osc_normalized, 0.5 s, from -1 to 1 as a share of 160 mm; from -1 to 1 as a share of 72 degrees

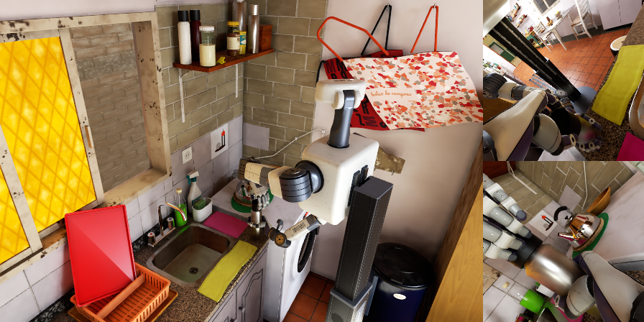R 516 -37 84, 83 55 3, 55 -83 1, 14, tips 15 22 121, 20 56 122, 7 47 123, -12 53 120, -27 72 109. L 481 -51 193, 0 0 -100, 97 -26 0, 45, tips 20 -15 125, 19 -76 125, 3 -75 125, -12 -66 121, -28 -83 110. Base. Camera -470 1045 1211, 62 -64 -46, -71 -70 1

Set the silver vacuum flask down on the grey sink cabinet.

[0.000, -0.004, 0.000, -0.006, -0.003, -0.015, 0.99, 0.000, 0.000, 0.000, 0.000, 0.000, 0.000, 0.000, 0.000, 0.000, 0.000, 0.000, 0.000, 0.000, 0.000, 0.000, -0.007, 0.001, 0.006, -0.001, 0.007, 0.005, 0.37, -0.019, -0.001, 0.000, 0.000, 0.000, 0.000, 0.000, 0.000, 0.000, 0.003, 0.010, -0.003, 0.000, 0.000, 0.000, 0.000, 0.000, 0.000]
